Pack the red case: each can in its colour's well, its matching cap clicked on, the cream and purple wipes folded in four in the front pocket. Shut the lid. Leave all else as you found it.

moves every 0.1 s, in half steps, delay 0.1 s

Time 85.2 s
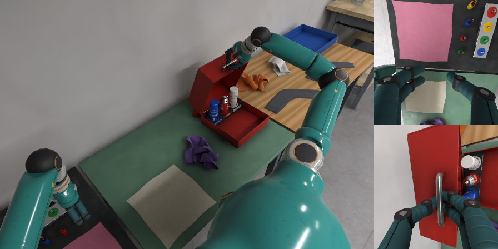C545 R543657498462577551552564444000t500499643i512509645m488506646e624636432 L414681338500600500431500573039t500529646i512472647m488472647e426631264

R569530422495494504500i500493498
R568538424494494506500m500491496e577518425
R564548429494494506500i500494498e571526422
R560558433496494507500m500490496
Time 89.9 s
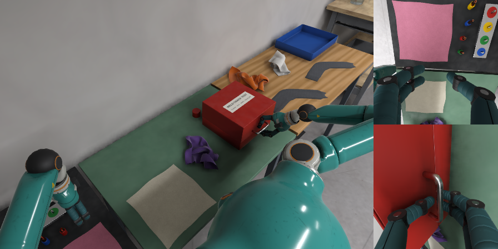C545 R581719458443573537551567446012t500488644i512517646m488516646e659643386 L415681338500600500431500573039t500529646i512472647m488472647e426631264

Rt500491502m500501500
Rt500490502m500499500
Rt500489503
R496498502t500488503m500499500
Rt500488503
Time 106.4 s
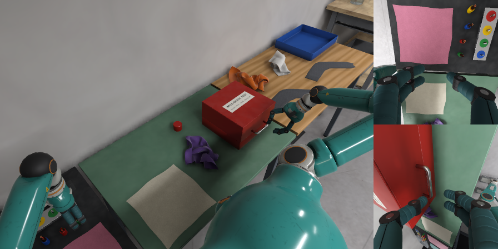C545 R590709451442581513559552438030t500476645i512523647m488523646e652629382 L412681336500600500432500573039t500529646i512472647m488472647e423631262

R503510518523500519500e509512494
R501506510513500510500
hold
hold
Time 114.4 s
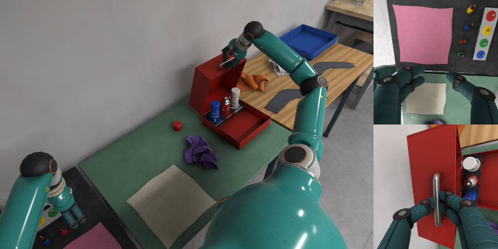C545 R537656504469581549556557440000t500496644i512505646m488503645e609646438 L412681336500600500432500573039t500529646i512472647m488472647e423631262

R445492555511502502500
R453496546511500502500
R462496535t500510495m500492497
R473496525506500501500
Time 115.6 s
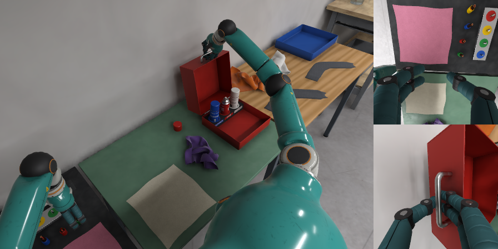C545 R517658525469576557553564444000t500498644i512508647m488504646e582649444 L412681336500600500432500573039t500529646i512472647m488472647e423631262

hold
hold
R499498497t500506497i500489496m500493497
Rt500502499i500496499m500498499
Rt500499500i500501500m500501500
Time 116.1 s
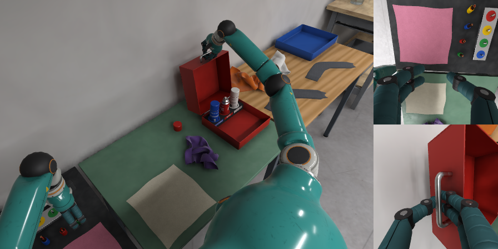C545 R517658525469575558552564444000t500498644i512508647m488504646e582649444 L412681336500600500432500573039t500529646i512472647m488472647e423631262

Rt500498500i500502500m500502500
R501500498t500497500i500502499m500503500
Rt500496500i500503499m500503500
Rt500486500i500510498m500512499
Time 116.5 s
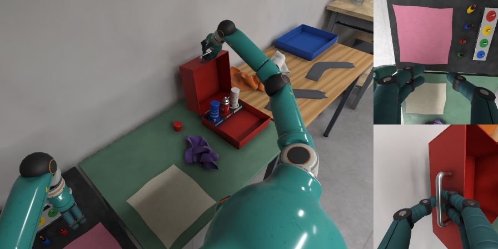C545 R517658525468575558553565445000t500496644i512511648m488507647e582649444 L412681336500600500432500573039t500529646i512472647m488472647e423631262

Rt500478501i500520498m500517499
Rt500474501i500526498m500527499
Rt500470500i500527499m500528500
Rt500474500i500528500m500531501
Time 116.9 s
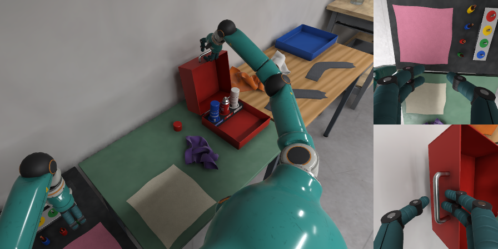C545 R517657525468575558553565445031t500475645i512527646m488520645e582649444 L412681336500600500432500573039t500529646i512472647m488472647e423631262

Rt500483500i500527500m500534499
Ri500527499m500534497
Ri500527498m500534496
Ri500527498m500534496
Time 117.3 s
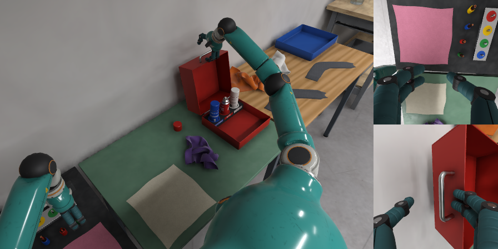C545 R516655525468575558552565445071t500451646i512540646m488537646e581648444 L412681335500600500432500573039t500529646i512472647m488472647e423631262

Ri500527498m500534496
Ri500528498m500535496
Ri500528497m500535495
Ri500528496m500536494
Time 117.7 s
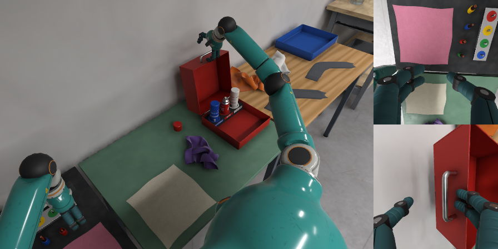C545 R516654525468574559553565446077t500450646i512545646m488542646e580647443 L412681335500600500432500573039t500529646i512472647m488472647e423631262

Ri500528496m500536494
Ri500529496m500537493
Ri500529495m500538493
Rm500538492
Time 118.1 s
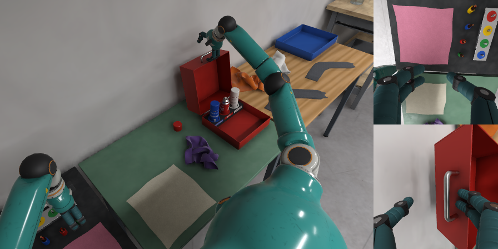C545 R516653525468574558553565446080t500450646i512548647m488545646e580647443 L412681335500600500432500573039t500529646i512472647m488472647e423631262

Ri500528495
Ri500528494m500538491
Ri500529494m500539491
hold
Rm500539491
R503540502
R510528492
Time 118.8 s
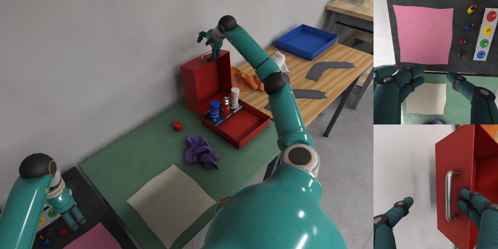C545 R516653525468575558553565446082t500450646i512550647m488547647e580647443 L412681335500600500432500573039t500529646i512472647m488472647e423631262

R514512481
R517500468m500537490
R517492457m500533491
R515494437i500514496m500527492
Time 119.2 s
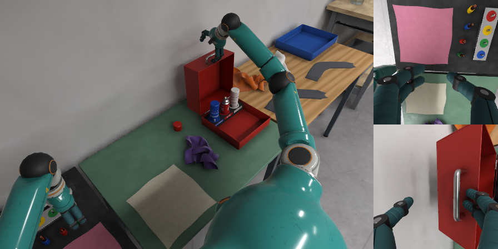C545 R520649519469575558553564445096t500450646i512565645m488561645e584646443 L412681336500600500432500573039t500529646i512472647m488472647e423631262

R517498419i500504499m500518495
R520502407i500485503m500509497
R520500402500498500500i500477504m500486504
R512508400497490493500t500501500i500478503m500473506
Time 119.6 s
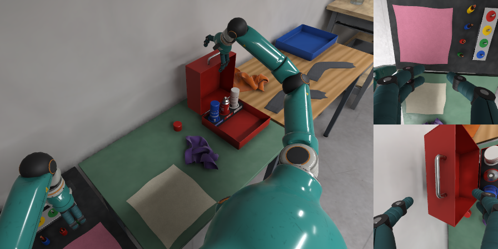C545 R524647501469575558553564445107t500450646i512567644m488579640e597646441 L412681336500600500432500573039t500529646i512472647m488472647e423631262

R500524401497478486500t500501500m500474506
R484542411499464476500t500501500m500483503
R474556421497452467500t500499500
R466562425496448465500t500499500m500496500
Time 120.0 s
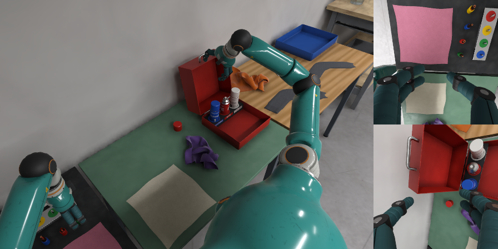C545 R523653481468579552571556458084t500451646i512550646m488552647e606645439 L412681336500600500432500573039t500529646i512472647m488472647e423631261

R464562429497446463500
R464562429497446463500
R465562431497450467500
R466558449493470477500
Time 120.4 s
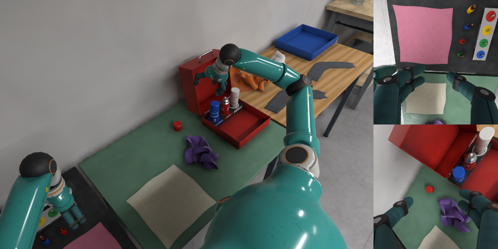C545 R516666464473588539594532492083t500450646i512550646m488549647e600648441 L412681336500600500432500573039t500529646i512472647m488472647e423631262

R468552468490498489500
R470546491488528504500
R474542508486550515500
R477540514484558518500
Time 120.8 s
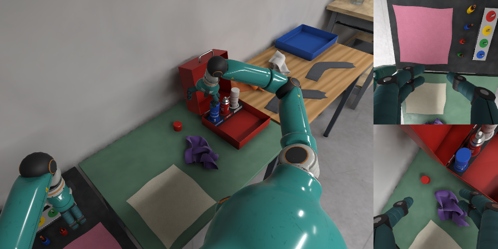C545 R509677459479592534595528484083t500450646i512550646m488549647e592652443 L412681336500600500432500573039t500529646i512472647m488472647e423631262

R477540514484560518500
R476540516486560519500e482516503
R476540516486560519500
R476538516486560519500
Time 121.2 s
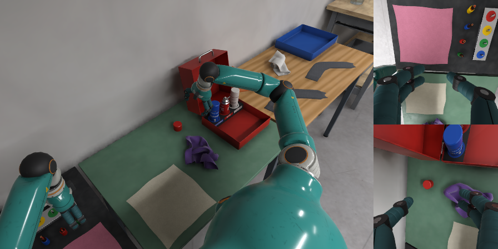C545 R504686462480593532572536441083t500450646i512550646m488549647e587657444 L412681336500600500432500573039t500529646i512472647m488472647e423631262

R476540513486558519500
R476540513486558519500
R477540514486560519500
R476538516486560519500
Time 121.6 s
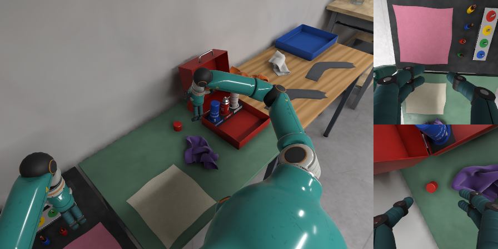C545 R498695465480594529533535412083t500450646i512550646m488549647e582662445 L412681336500600500432500573039t500529646i512472647m488472647e423631262

R476538516486560519500
R477540514486560519500
R477540514486560519500
R476538513486560519500
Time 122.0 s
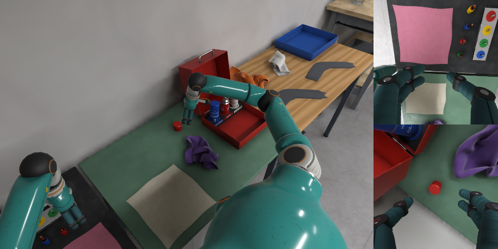C545 R493703468480594527485525404083t500450646i512550646m488549647e578668445 L412681336500600500432500573039t500529646i512472647m488472647e423631262

R477538514487558518500
R477540514487558518500
R477536514487556518500
R481530512488548516500
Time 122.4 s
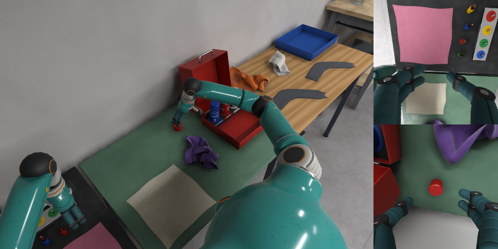C545 R487711471479594526442509419083t500450646i512550646m488549647e573674444 L412681336500600500432500573039t500529646i512472647m488472647e423631262

R486524508492536514500
R492514505496520507500
hold
hold
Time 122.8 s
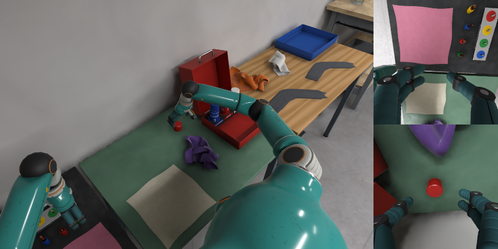C545 R485716473478594525425500434083t500450646i512550646m488549647e570678443 L412681336500600500432500573039t500529646i512472647m488472647e423631262

hold
R497520505t500504500i500494500m500495500
R493540512
R488554516i500494500m500495500
R486558519t500502500i500494500m500495500
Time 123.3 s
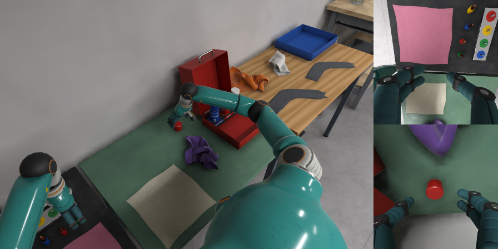C545 R484720474478594525425500434077t500452646i512546646m488546647e569680442 L412681336500600500432500573039t500529646i512472647m488472647e423631262

R487554518502500501500t500502500i500495500m500495500
R492542514t500502500i500495500m500495500
R496524507t500503500i500495500m500495500
Rt500504500i500495500m500495500
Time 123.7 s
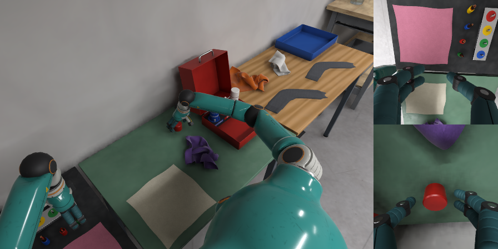C545 R481731478478594526425500434069t500455646i512540646m488541647e566685441 L412681336500600500432500573039t500529646i512472647m488472647e423631262

Rt500505500i500495500m500495500
Rt500505500i500495500m500495500
Rt500505500i500495500m500495500
Rt500505500i500495500m500495500
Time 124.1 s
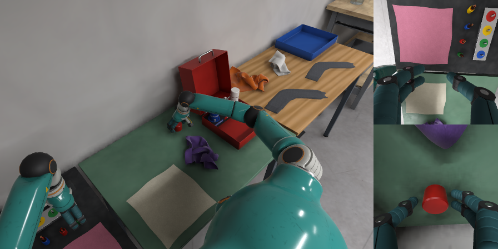C545 R481732478477594526425500434059t500459646i512534646m488535647e566685440 L412681336500600500432500573039t500529646i512472647m488472647e423631262

Rt500505500i500496500m500495500
Rt500505500i500495500m500495500
Rt500505500i500496500m500495500
Rt500505500i500496500m500495500
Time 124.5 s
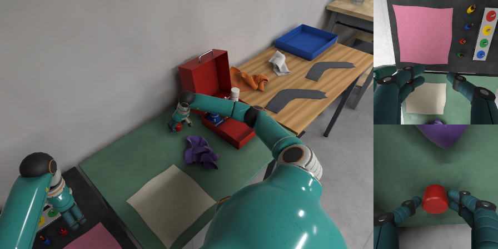C545 R481732478477594526425500434046t500466646i512529646m488529647e566685440 L412681336500600500432500573039t500529646i512472647m488472647e423631262

Rt500505500i500496500m500495500
Rt500505500i500496500m500495500
Rt500505499i500497500m500497499
Rt500513496i500491498m500491497
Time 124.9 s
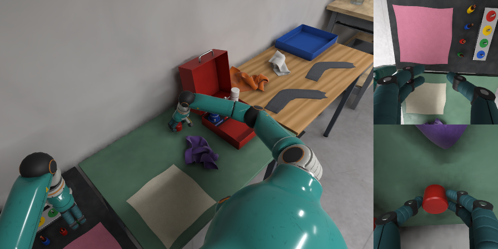C545 R481732478477594526425500434039t500469646i512526647m488525647e566685440 L412681336500600500432500573039t500529646i512472647m488472647e423631262

Rt500522493i500485496m500484495
Rt500523492i500483494m500483494
Rt500523492i500482494m500481494
Ri500482494
hold
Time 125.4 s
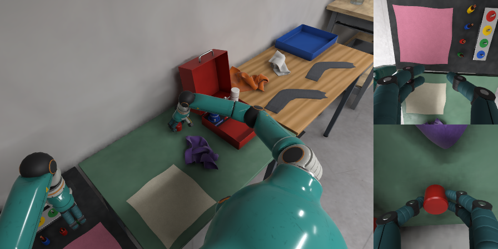C545 R481732478477594526425500434034t500473645i512524646m488524646e566685440 L412681336500600500432500573039t500529646i512472647m488472647e423631262

R500496500
R500480500
R506458499500502500500
R527440491500510500500
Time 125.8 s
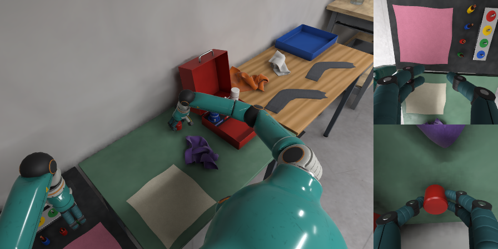C545 R481729478477594526425500434034t500473645i512524646m488523646e566684441 L412681336500600500432500573039t500529646i512472647m488472647e423631262

R550432484500516500500
R566430480500520500500
R575434478498524499500
R577434477498526499500
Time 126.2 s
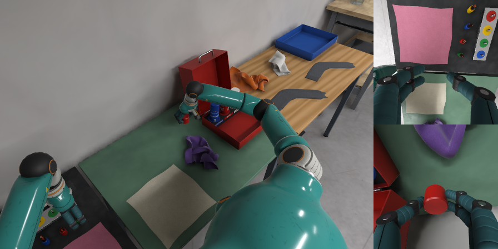C545 R493714475480594529417500444034t500473645i512524646m488523646e575679443 L412681336500600500432500573039t500529646i512472647m488472647e423631262

R575434478498526499500
R575432485498524499500
R575434499498526499500
R571448530498528499500
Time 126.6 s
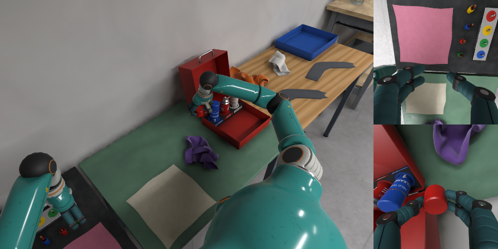C545 R510699471486594532408500461034t500473645i512524646m488523646e587672444 L412681336500600500432500573039t500529646i512472647m488472647e423631262

R569464556498530499500
R570480569500530500500
R573492573500530500500
R573498573501530498500
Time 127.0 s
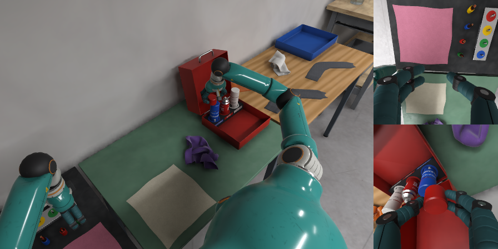C545 R528693486495594533401499486034t500473645i512524646m488523646e598665443 L412681336500600500432500573039t500529646i512472647m488472647e423631262

R568498570501530498500
R557498556501524498500
R541498540500518500500
R521500520
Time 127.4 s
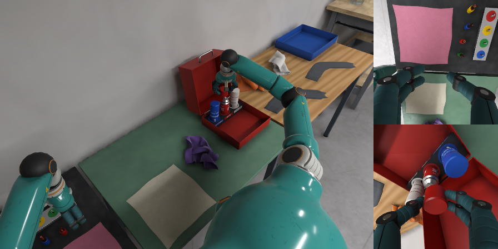C545 R540692497501594534400500503034t500473645i512524646m488523646e600664443 L412681336500600500432500573039t500529646i512472647m488472647e423631262

R506500506
R500500500503500499500
hold
hold
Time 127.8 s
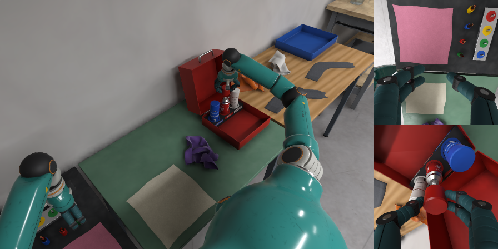C545 R541692499502594534400500505034t500473645i512524646m488523646e601663442 L412681336500600500432500573039t500529646i512472647m488472647e423631262

R501516498
R501532494
R501538494
R501538498
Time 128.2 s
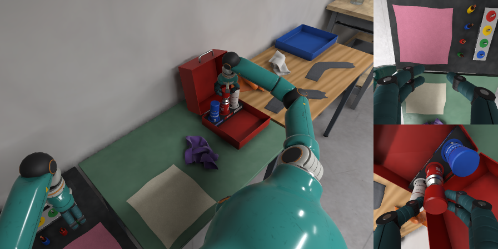C545 R541697498502594534400500505034t500473645i512524646m488523646e602665442 L412681336500600500432500573039t500529646i512472647m488472647e423631262

R500536500
R500530500
R501522498
R501516498
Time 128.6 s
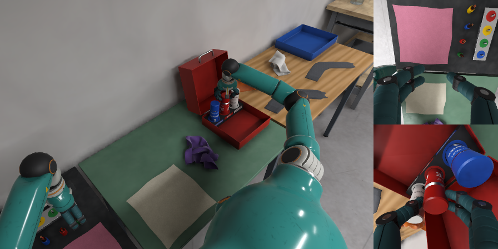C545 R542704498502594534400500505035t500472645i512524646m488524646e604667441 L412681336500600500432500573039t500529646i512472647m488472647e423631262

R500514500
R498514499
R498512499
hold
